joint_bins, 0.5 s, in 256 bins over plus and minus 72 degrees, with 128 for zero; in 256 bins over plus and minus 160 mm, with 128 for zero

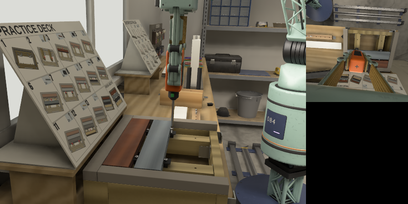R joints -22 35 83 0 61 56, 818 310 244, 0 0 -100, 56 83 0, 41. Torso joints 17. Base. Camera 1155 1000 388, -35 -89 -28, -93 36 3

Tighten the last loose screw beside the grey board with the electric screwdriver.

128 128 128 128 128 128 46 128 128 128 128
